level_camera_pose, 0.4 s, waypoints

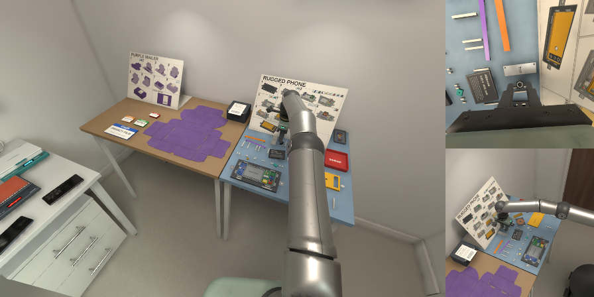R 304 646 734, 3 100 0, 43 -1 90, 27. Base. Camera 690, 0 70 71, 100 0 0
R576662433503600500543499590027 B500500500

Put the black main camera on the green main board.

R576667434504600501543498590027
